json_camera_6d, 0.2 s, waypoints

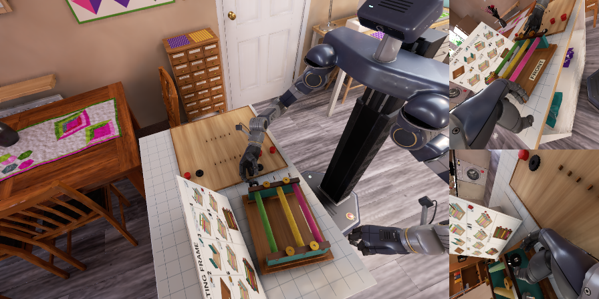R 109 108 905, 16 74 -66, -55 62 56, 41, tips 15 19 125, 24 75 126, 7 74 125, -10 40 66, -21 39 60. L 434 291 686, 10 64 76, 93 21 -30, 32, tips 15 -23 124, 24 -70 125, 6 -70 125, -10 -40 66, -21 -39 59. Base. Camera 1715, -10 -64 -76
{"right": {"position": [0.109, 0.108, 0.905], "rotation": [-0.818, -0.273, -0.507, -0.553, 0.618, 0.559], "gripper": 0.041, "thumb": [0.015, 0.019, 0.125], "index": [0.024, 0.075, 0.126], "middle": [0.007, 0.074, 0.125], "ring": [-0.010, 0.040, 0.066], "little": [-0.021, 0.039, 0.060]}, "left": {"position": [0.434, 0.291, 0.686], "rotation": [0.350, -0.738, 0.577, 0.931, 0.208, -0.299], "gripper": 0.032, "thumb": [0.015, -0.023, 0.124], "index": [0.024, -0.070, 0.125], "middle": [0.006, -0.070, 0.125], "ring": [-0.010, -0.040, 0.066], "little": [-0.021, -0.039, 0.059]}, "base": [0.000, 0.000, 0.000]}

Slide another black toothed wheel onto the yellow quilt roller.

{"right": {"position": [0.098, 0.091, 0.911], "rotation": [-0.773, -0.227, -0.593, -0.598, 0.573, 0.560], "gripper": 0.046, "thumb": [0.015, 0.016, 0.125], "index": [0.024, 0.077, 0.126], "middle": [0.007, 0.077, 0.125], "ring": [-0.010, 0.040, 0.066], "little": [-0.021, 0.039, 0.059]}, "left": {"position": [0.434, 0.291, 0.686], "rotation": [0.350, -0.738, 0.577, 0.931, 0.208, -0.299], "gripper": 0.032, "thumb": [0.016, -0.023, 0.124], "index": [0.024, -0.070, 0.126], "middle": [0.007, -0.070, 0.125], "ring": [-0.010, -0.040, 0.067], "little": [-0.021, -0.039, 0.059]}, "base": [0.000, 0.000, 0.000]}
